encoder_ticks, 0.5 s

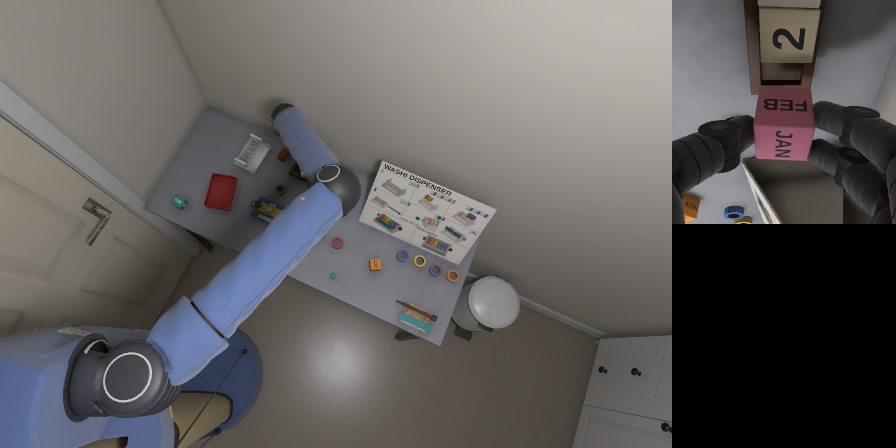R joints 85 43 -120 76 -77 -12 157, 776 -569 107, -12 -40 -91, 87 -48 10, 34, tips 0 -29 176, 15 28 178, -15 28 178. Torso joints 917. Base. Camera 139 -587 1593, 29 -2 -96, 4 -100 3
3018,2540,688,2913,1176,1913,3831,34,0,-29,176,15,28,178,-15,28,178,917,0,0,2048

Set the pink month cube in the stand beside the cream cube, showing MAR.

2989,2525,688,2885,1197,1896,3833,20,0,-13,171,15,15,174,-15,15,174,917,0,0,2048
